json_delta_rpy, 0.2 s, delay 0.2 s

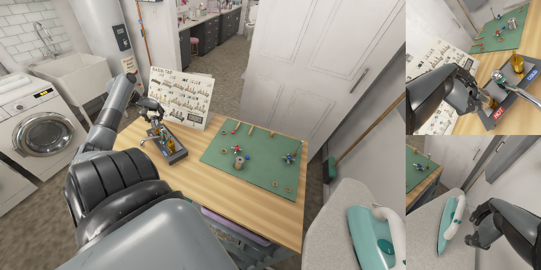R 527 -237 1109, 0 0 -100, 98 18 0, 34, tips 17 21 123, 26 72 125, 6 72 125, -15 72 121. L 277 728 1020, 2 0 -100, -97 23 -2, 38, tips 17 -19 123, 26 -73 125, 6 -75 124, -13 -42 57. Base. Head 54 45. Camera 98 66 1546, 42 57 -71, 81 -59 0

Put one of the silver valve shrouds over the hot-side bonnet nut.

{"left": {"position": {"x": 0.6, "y": 0.0, "z": -8.9}, "grip": 0.24}}
